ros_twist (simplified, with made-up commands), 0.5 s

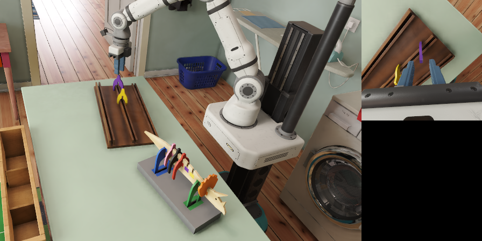R 459 -388 127, 0 1 -100, -76 -64 -1, 30. Camera 876 767 770, -46 -67 -58, -87 46 16

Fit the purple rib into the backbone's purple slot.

twist: {linear: {x: 0.002, y: 0.001, z: -0.027}, angular: {x: -0.01, y: 0.01, z: 0.00}}
gripper: {position: 0.030}
